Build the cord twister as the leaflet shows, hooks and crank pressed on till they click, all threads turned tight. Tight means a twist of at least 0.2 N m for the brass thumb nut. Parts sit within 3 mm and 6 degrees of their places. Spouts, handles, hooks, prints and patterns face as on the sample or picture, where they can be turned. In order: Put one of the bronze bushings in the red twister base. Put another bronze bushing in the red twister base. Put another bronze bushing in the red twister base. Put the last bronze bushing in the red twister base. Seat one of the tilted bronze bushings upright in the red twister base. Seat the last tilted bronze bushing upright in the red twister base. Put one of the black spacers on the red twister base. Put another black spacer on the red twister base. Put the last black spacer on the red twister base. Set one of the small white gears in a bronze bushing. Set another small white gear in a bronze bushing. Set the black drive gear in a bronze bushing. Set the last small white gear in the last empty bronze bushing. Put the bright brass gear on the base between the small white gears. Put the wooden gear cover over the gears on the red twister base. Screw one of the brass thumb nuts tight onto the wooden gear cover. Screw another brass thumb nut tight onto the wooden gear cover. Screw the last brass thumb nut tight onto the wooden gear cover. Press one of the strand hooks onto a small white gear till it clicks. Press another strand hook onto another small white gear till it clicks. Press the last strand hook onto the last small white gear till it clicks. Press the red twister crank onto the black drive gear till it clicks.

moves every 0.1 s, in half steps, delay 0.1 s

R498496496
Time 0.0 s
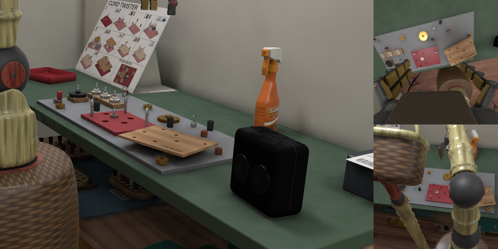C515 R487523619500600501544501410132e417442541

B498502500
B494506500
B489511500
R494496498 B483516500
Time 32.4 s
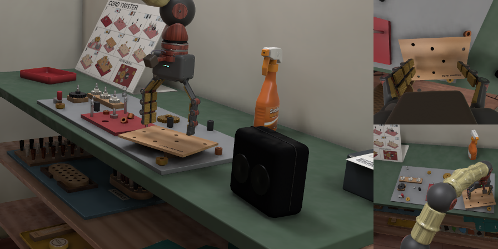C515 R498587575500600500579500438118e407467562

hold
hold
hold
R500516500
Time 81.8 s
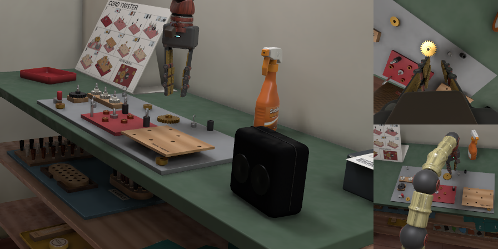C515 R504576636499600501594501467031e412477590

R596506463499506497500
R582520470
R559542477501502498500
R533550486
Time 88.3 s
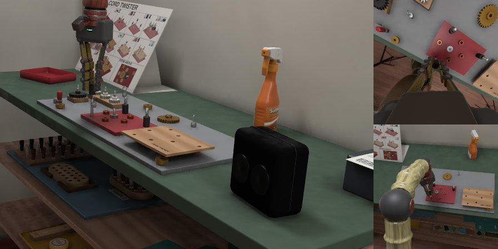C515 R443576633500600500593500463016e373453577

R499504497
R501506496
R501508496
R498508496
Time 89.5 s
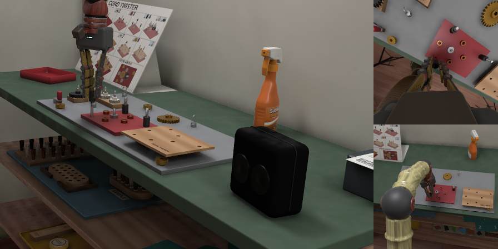C515 R443581633500600500593500463016e374455578

R499514497
R499530497
R499540497
R499538497
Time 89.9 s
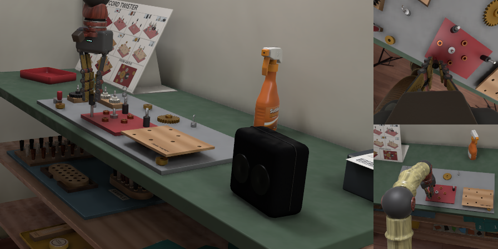C515 R443584633499600500593501463016e376456579

R498530496
R498520496
R498508496
hold
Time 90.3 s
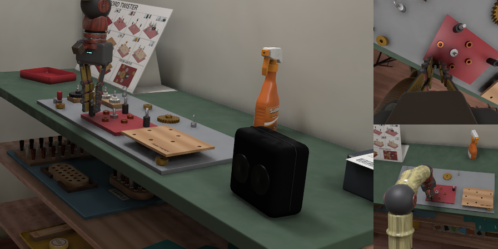C515 R443592633500600500593500463016e379458582

hold
R499496497501500498511
hold
R499496497500500500500
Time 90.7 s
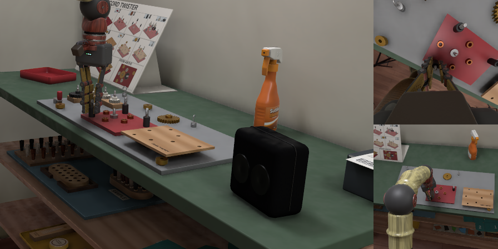C515 R443592633500600500593500463016e379458582

hold
hold
hold
R498494496
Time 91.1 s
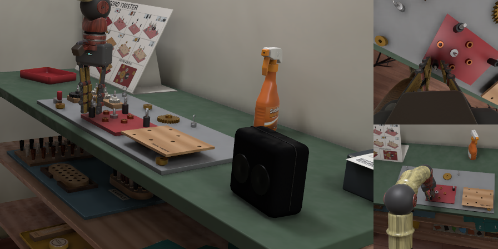C515 R443592633500600500593500463027e379458582

R498476496
R498454499
R502434508
R505428522
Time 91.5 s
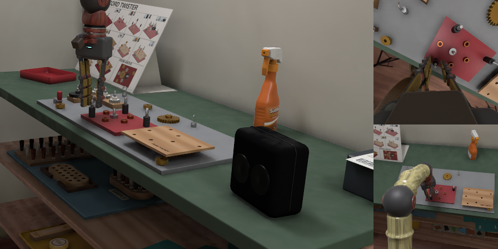C515 R443586634500600500593500463027e377456580

R512446554
R520476583
R523496599
R524500602
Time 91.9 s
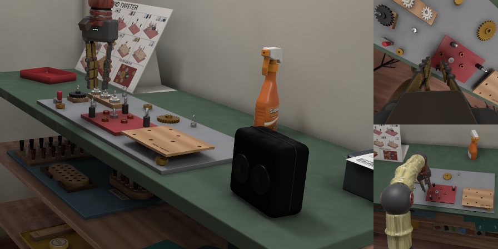C515 R446577647500600500593500463027e377456584

R520496600
R518496596
R518500589
R517508579
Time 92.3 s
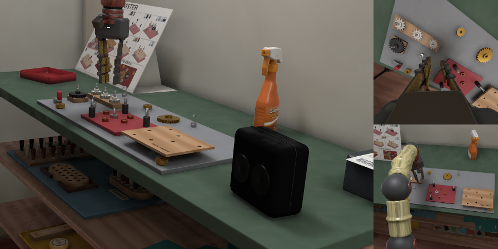C515 R451577670499600499593500463027e385464598

R510518550
R504526519
R500516500
hold
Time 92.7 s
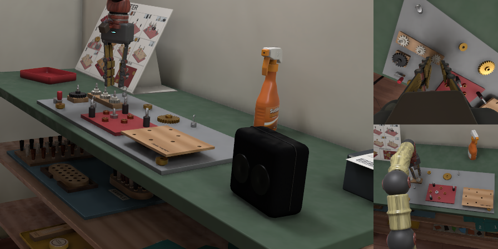C515 R453582680499600499593500463027e389471606

hold
hold
R499512497
R501524496
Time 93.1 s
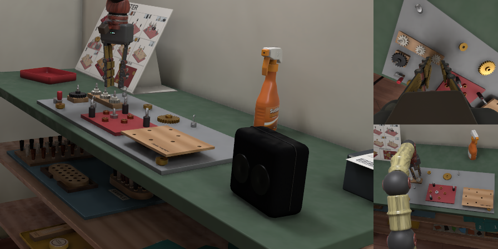C515 R453582679500600500593500463027e389471606

R499532494
R498532496
R498528496
R499518497501500498481
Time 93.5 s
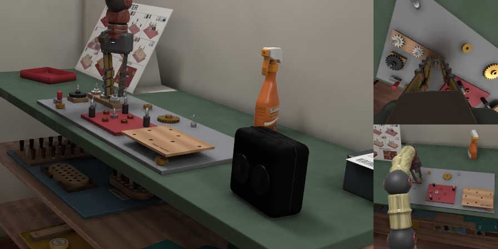C515 R453590679500600500593500463027e391473608

R498508496
R498502496
hold
hold
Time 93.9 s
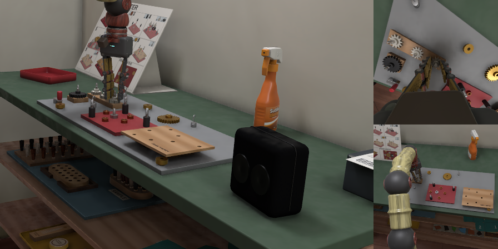C515 R453591679500600501593500463023e391474608

hold
hold
hold
hold
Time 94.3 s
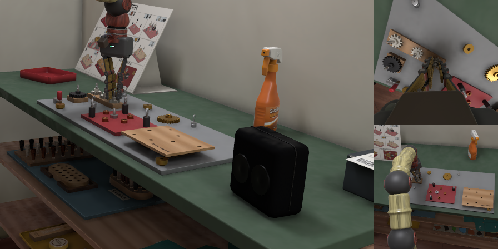C515 R453592679500600501593500463014e391474608

R499484497
R498466496
R499440494
R498426484
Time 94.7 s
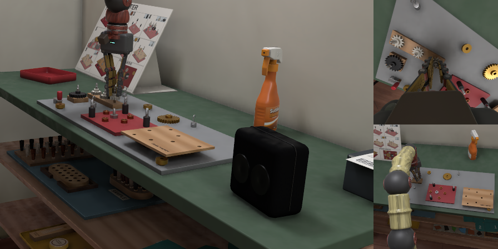C515 R453588679500600500593500463014e391473608

R498422463500498500500
R495432439499494502500
R496452416499490502500
R496476401499486502500
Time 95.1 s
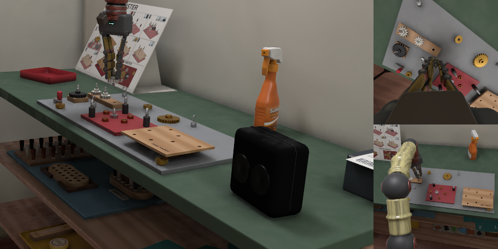C515 R453573670500600501594500466014e386465600

R495498396499486502500
R495512403497486501500
R495534425498488499500
R496550452
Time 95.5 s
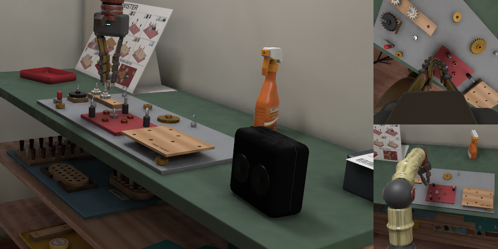C515 R452574649500600501597500476014e381459587

R498548474
R498536489500498500500
R496518495500498500500
R498504496
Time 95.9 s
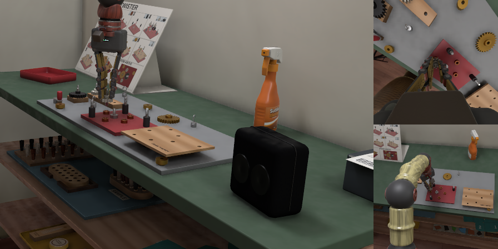C515 R452584645500600500598500478014e383460586

hold
hold
hold
hold
R499500497
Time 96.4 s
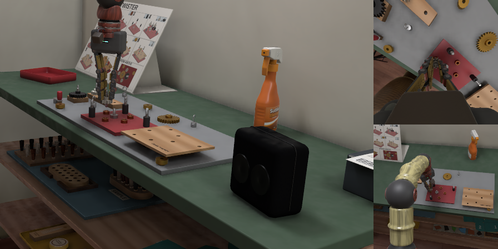C515 R452584645500600500598500478014e383460587

R498504496
R498508496
R499508497
R499508497
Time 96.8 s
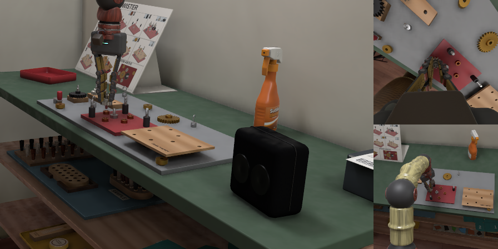C515 R451586644500600500598500478014e383461587

R499508497
R499508497
R498506496
R498506496
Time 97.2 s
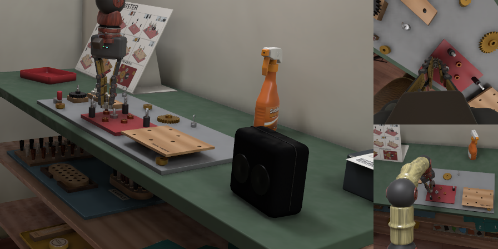C515 R452588645500600500598500478014e384461588

R497508498
hold
R499500497
hold
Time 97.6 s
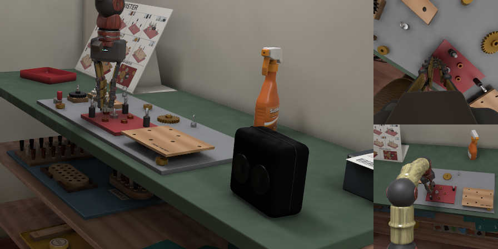C515 R451590645500600500598500478014e385462588

hold
hold
R499496497500500500511
hold
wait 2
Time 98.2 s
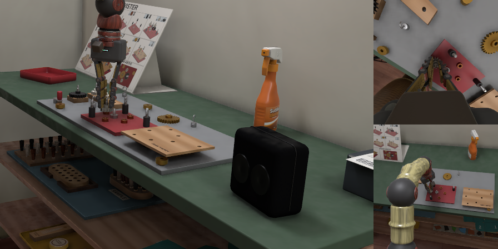C515 R452590645500600500598500478014e385462588

hold
hold
R498494496
R498476496
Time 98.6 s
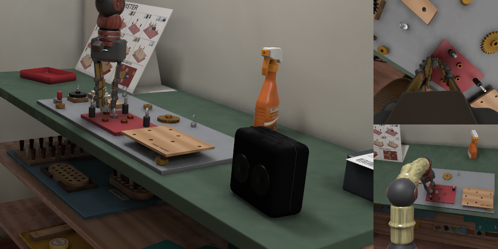C515 R452590645500600500598500478025e385462588

R498456499
R498440511
R496436528500500500504
R490454558
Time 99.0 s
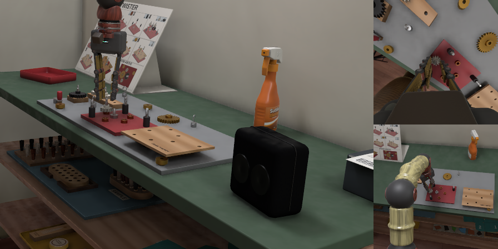C515 R451583646500600500598500478025e382460587

R486480587
R483496602
R483500602
R484496600
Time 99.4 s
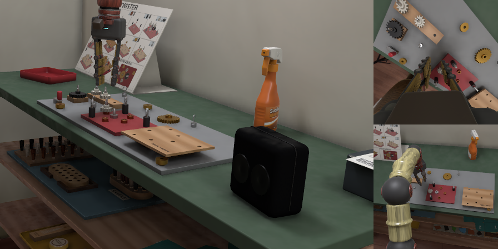C515 R449577663500600499598500478029e383462595

R482496596
R484500590
R486508579
R491518549
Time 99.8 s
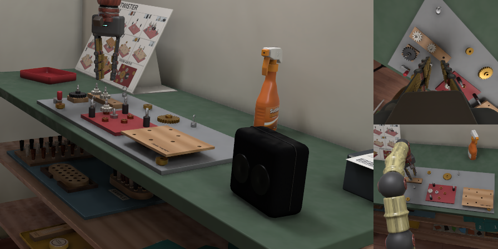C515 R445577685500600499598500478029e385470608

R495526518
R498516499
hold
hold
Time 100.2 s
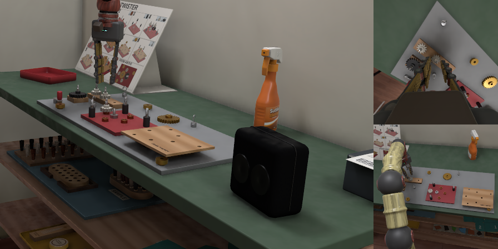C515 R444582692500600499598500478029e386474613

hold
R499510497
R499524497
R499534494
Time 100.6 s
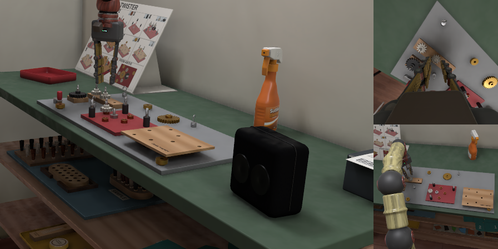C515 R444583692500600500598500478029e386474613

R498532496
R498526496
R498518496501500498479
R499508494
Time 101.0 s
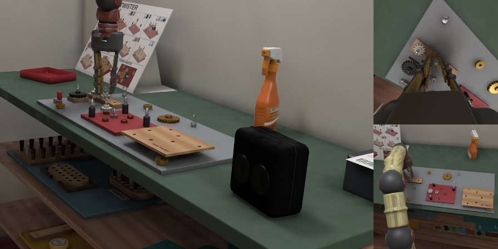C515 R444590692500600500598500478029e388477615

R498502496
hold
hold
hold
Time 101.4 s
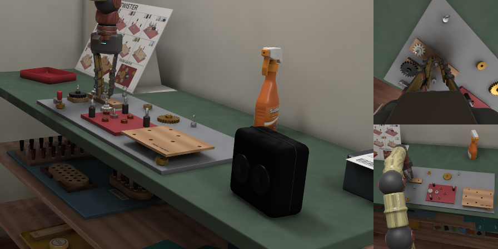C515 R444592692500600500598500478019e388477615

R499500497
hold
hold
R499484497
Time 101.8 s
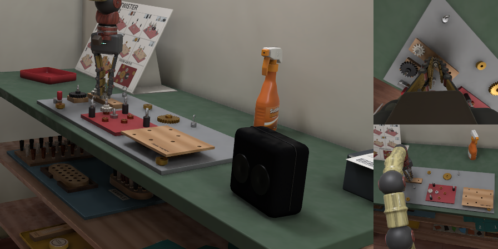C515 R444592692500600500598500478014e388477615

R498468496
R501446496
R501432491
R508424477
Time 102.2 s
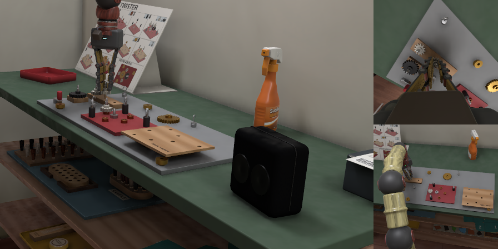C515 R444586692500600500598500478014e387475613

R516426458499498502500
R529444435499494502500
R537468419500490500500
R541486409500490500500
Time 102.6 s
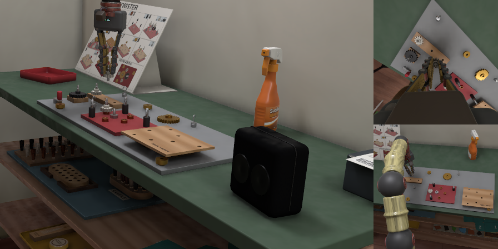C515 R448572684500600500598500481014e385468606

R540494407500490500500
R540496407498490499500
R540496407498488499500
R540496407497488501500
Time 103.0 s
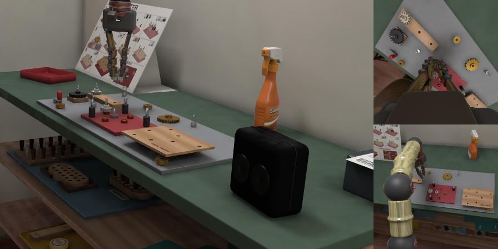C515 R457571664500600501599500488014e386463595

R539498408499490502500
R537508414500490500500
R535522422498490499500
R523538443498494499500
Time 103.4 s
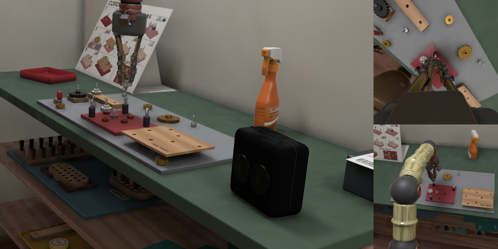C515 R466572645499600501600501497014e389461587

R513550466
R505548482
R501534491
R498514496
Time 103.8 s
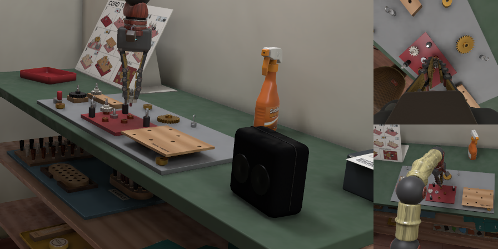C515 R470582636499600500600501499014e392463585

hold
hold
hold
R499498497
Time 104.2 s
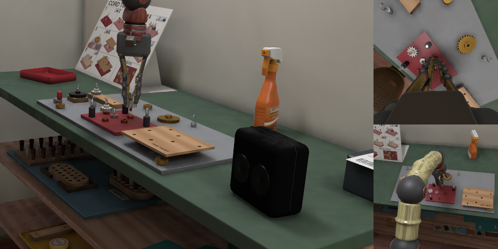C515 R470584636500600500600500499014e393464585

R499502497
R499504497500502500500
R499506497
R499506497
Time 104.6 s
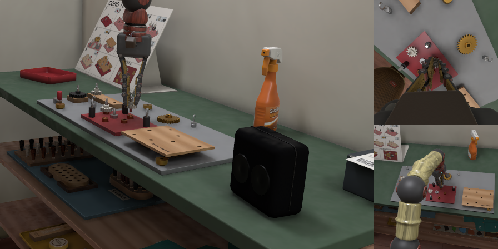C515 R470585636500600500600500499014e393464586

R498506496
R498506496
R498506496
R499506497
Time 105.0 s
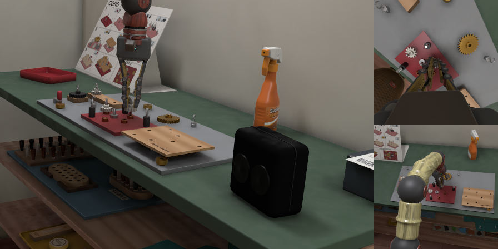C515 R470587636500600500600500498014e394465586

R499506497
R499506497
R498506496
R498506496
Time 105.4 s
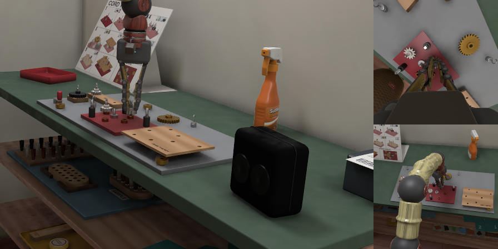C515 R470589636500600500600500498014e395466587

hold
hold
R498498499
hold
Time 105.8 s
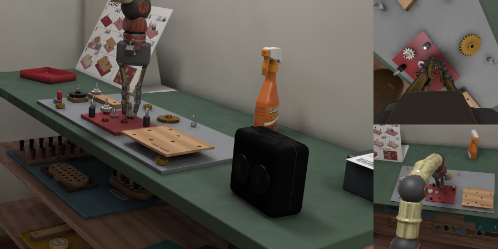C515 R470590636500600500600500498014e395466587

hold
hold
R498496496
R498496496500500500511
hold
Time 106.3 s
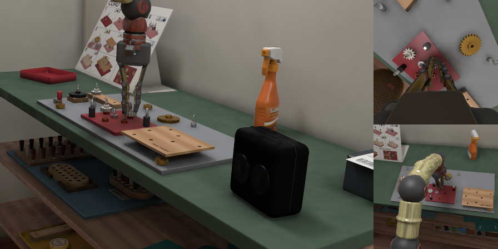C515 R470590636500600500600500498014e395466587

R499496497
hold
hold
hold
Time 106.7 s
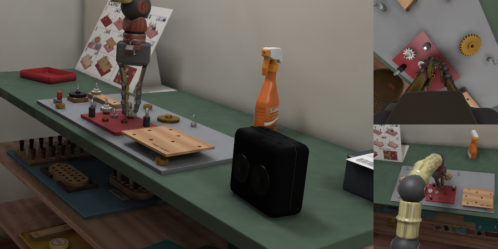C515 R470590636500600500600500498018e395466587

R499494497
R499476497
R498456499
R490436508
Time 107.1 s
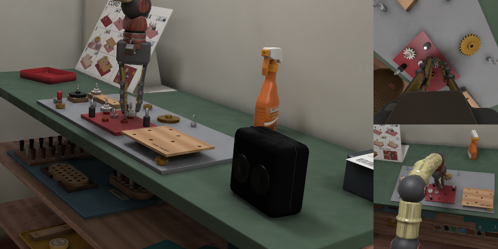C515 R470589636500600500600500498025e394466587

R477432521500500500504
R456450545
R439478567
R431494579
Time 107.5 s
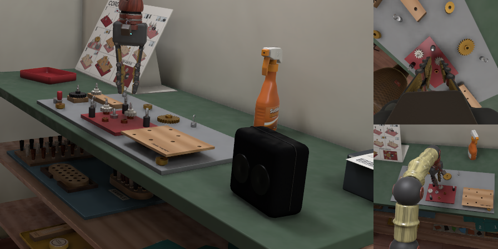C515 R465576642500600500600500498025e388461586

R430498581
R429496578
R430494576
R429496578
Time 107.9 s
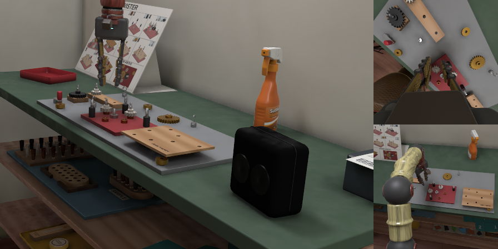C515 R450576660500600499600500498029e383461593

R429498578
R428498580
R429498578
R434502571
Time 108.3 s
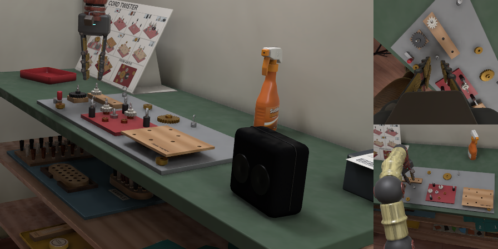C515 R434576678500600499600500498029e378463601

R443512561
R463520538503500499500
R484526513
R497518498
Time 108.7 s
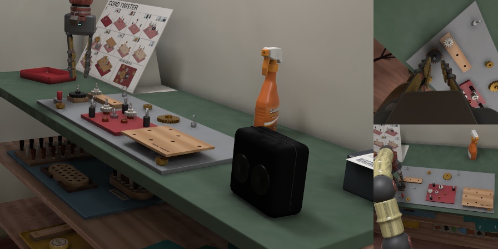C515 R422579692500600499600500498029e375466609

hold
hold
hold
R498496499
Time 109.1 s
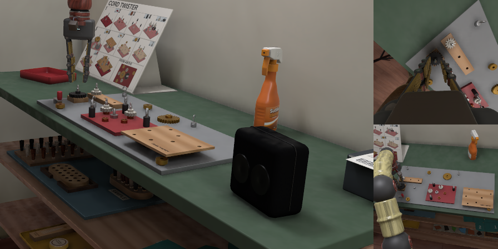C515 R422582692500600500600500498029e375467609

hold
R499504497
R498516496
R496526495
